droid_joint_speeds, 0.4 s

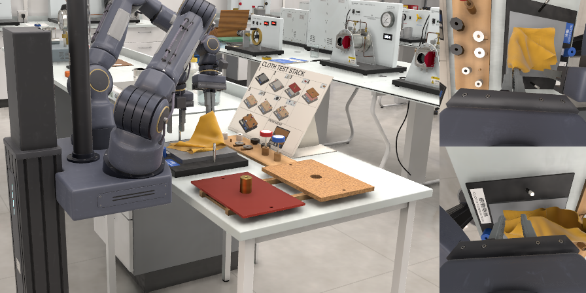R joints -43 62 18 83 -33 58 -14, 344 191 88, 0 0 -100, 100 0 0, 34. L joints 11 34 9 91 -6 63 -87, 476 194 134, -13 -34 -93, -99 0 14, 2. Torso joints 525. Base. Camera -486 -1532 593, 48 83 -28, 87 -50 2

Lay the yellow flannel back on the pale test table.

[0.02, 0.07, 0.00, 0.01, -0.06, -0.06, -0.10, 0.69, 0.00, 0.00, 0.00, 0.00, 0.00, 0.00, 0.00, 0.99, 0.000, 0.000, 0.000, 0.000]
